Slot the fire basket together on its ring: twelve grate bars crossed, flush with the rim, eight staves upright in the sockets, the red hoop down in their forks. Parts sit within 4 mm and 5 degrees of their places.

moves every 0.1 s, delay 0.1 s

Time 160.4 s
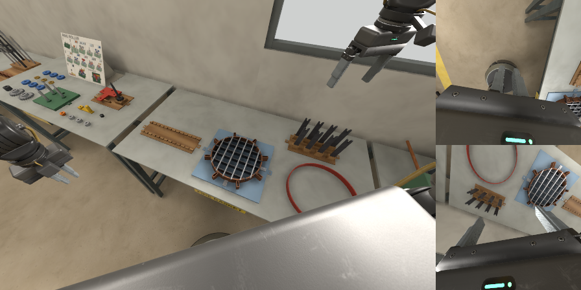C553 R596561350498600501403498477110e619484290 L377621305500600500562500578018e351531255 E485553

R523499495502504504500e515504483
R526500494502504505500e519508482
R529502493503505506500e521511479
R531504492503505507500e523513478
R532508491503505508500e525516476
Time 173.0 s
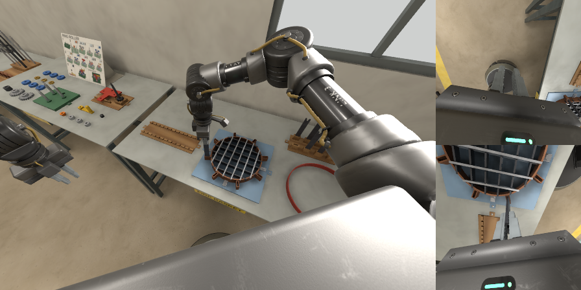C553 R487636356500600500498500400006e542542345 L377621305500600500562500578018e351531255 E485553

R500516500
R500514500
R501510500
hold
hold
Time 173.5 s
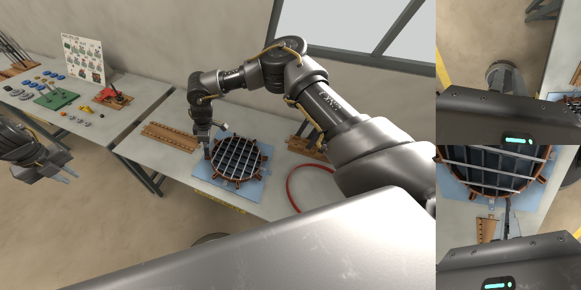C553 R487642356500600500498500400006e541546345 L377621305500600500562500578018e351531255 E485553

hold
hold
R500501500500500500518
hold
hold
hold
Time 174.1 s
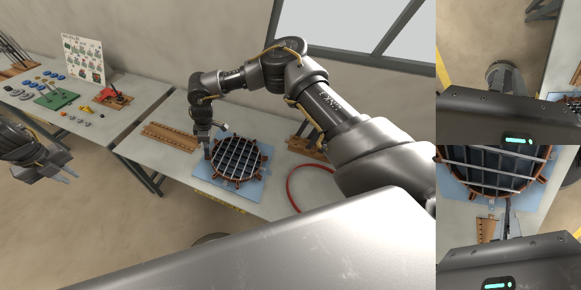C553 R487642356500600500498500400021e541547345 L377621305500600500562500578018e351531255 E485553

hold
hold
hold
hold
hold
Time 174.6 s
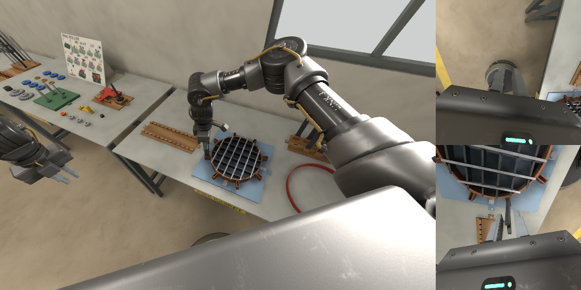C553 R487642356500600500498500400024e541547345 L377621305500600500562500578018e351531255 E485553

hold
R500491500
R500482500
R500471500
R501467500
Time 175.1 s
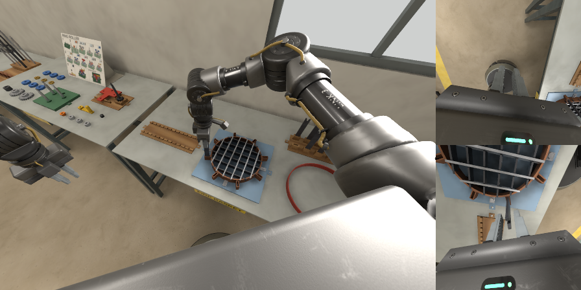C553 R487638356500600500498500400024e542545345 L377621305500600500562500578018e351531255 E485553

R506468501500501501500
R514475503
R528484508500503500500e527485502
R541490512500504500500e538489503
R553496515500505500500e548494503
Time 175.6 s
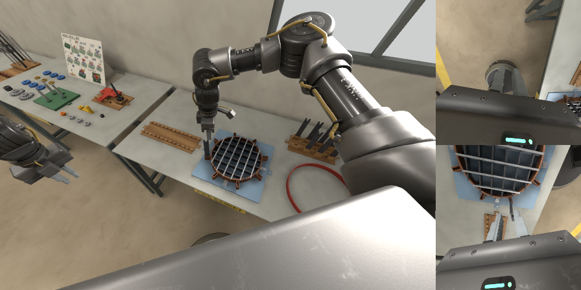C553 R497625359499600501495501400024e553534346 L377621305500600500562500578018e351531255 E485553

R557499515500505500500e551497501
R559501516500505500500
R558501516500505500500
R558502515499505500500
R558502515500505499500
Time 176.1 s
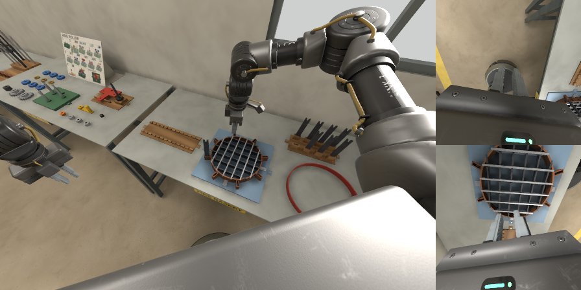C553 R525625366499600500486500401024e578534345 L377621305500600500562500578018e351531255 E485553

R558502516500505499500e543499490
R558501516500505500500e542498488
R558501516500505500500
R558502516500505500500
R558502516500505500500
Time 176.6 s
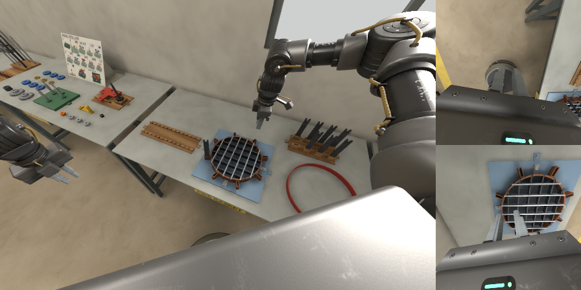C553 R553626374499600500478500402024e598535339 L377621305500600500562500578018e351531255 E485553

R558502516500506500500
R558501515500506499500e526501487
R558501515500505499500e522500488
R558501516500505500500e521502488
R558502516500505500500e517503490
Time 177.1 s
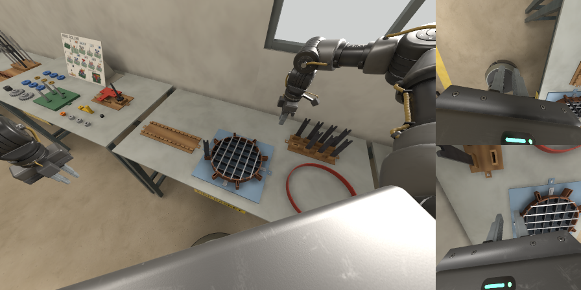C553 R578627381499600500470500405024e609536334 L377621305500600500562500578018e351531255 E485553

R558502516501505499500
R556501516501505499500
R552502514500505500500
R547501513500505500500
R535501510
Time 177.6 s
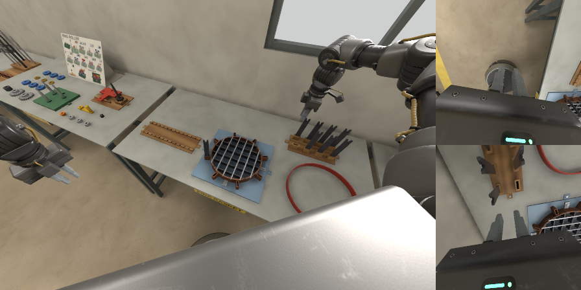C553 R605628388499600500462499407024e615538330 L377621305500600500562500578018e351531255 E485553

R523500507501502499500
R512500503
hold
hold
hold
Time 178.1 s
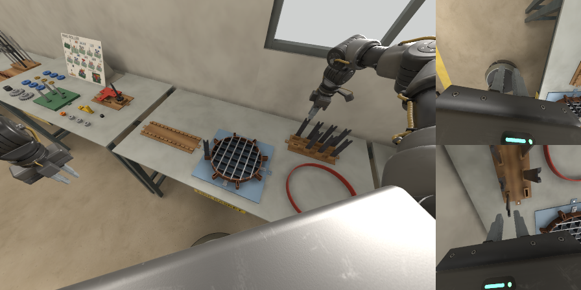C553 R614628390499600501460500408024e615540331 L377621305500600500562500578018e351531255 E485553

hold
R500508500499501500500
R500517500
R500527500
R500531500
R501527500
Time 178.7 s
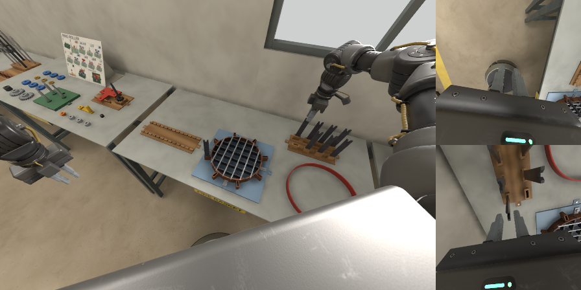C553 R614635390500600500459499409024e614545333 L377621305500600500562500578018e351531255 E485553

R501520500
R500510500
hold
hold
R500499500500500500476
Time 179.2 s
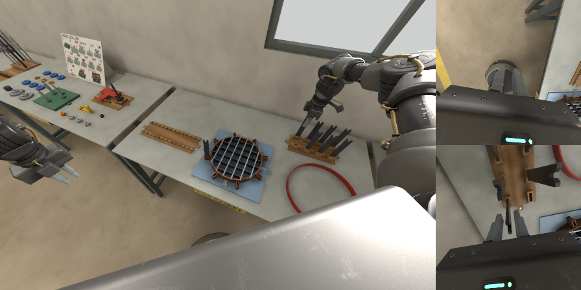C553 R614642390500600500459500409024e613549333 L377621305500600500562500578018e351531255 E485553

hold
hold
hold
hold
hold
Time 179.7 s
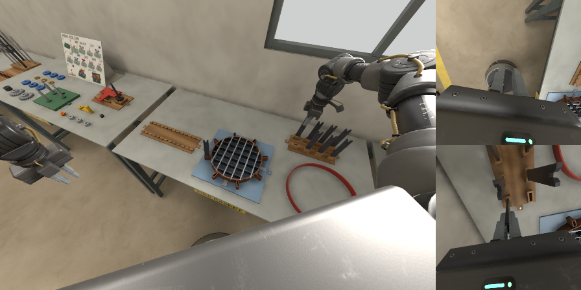C553 R614642390500600500459500409006e613548333 L377621305500600500562500578018e351531255 E485553

hold
R500500499
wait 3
R500492500
R500482500
R499471500
